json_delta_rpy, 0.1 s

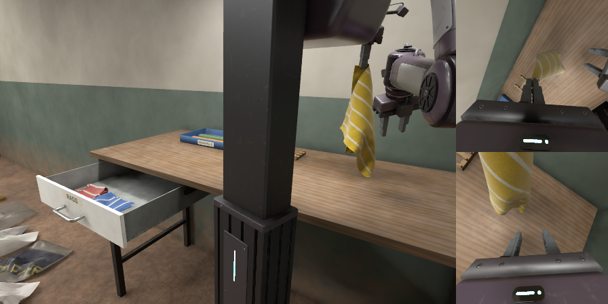R 364 -103 1043, 46 15 -87, 70 -66 25, 43. L 429 37 1236, 31 17 -93, -69 -64 -35, 2. Base. Camera -516 -378 1202, 62 73 -28, 76 -65 0

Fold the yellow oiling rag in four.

{"right": {"position": {"x": -0.6, "y": 0.5, "z": -0.4}, "rotation": {"roll": 0.6, "pitch": -0.7, "yaw": -1.1}}, "left": {"position": {"x": 2.6, "y": -1.5, "z": -0.4}, "rotation": {"roll": -0.2, "pitch": 0.1, "yaw": 1.3}, "grip": 0.00}}
